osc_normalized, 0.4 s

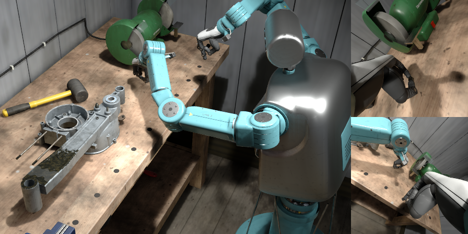R 473 -53 175, 0 0 -100, 100 0 0, 0, tips 21 44 80, 17 47 124, 6 43 74. L 698 44 40, 0 -1 -100, -92 38 0, 3, tips 18 -33 106, 18 -58 108, 6 -45 64. Camera -212 1425 1142, 38 -69 -61, -87 -50 3

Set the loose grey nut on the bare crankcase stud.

[0.000, 0.000, 0.000, 0.000, 0.000, 0.000, 1.00, 0.000, 0.000, 0.000, 0.000, 0.000, 0.000, 0.000, 0.000, 0.000, -0.006, 0.040, 0.541, 0.012, -0.001, 0.237, 1.00, 0.000, 0.000, 0.000, 0.000, 0.000, 0.000, 0.000, 0.000, 0.000]
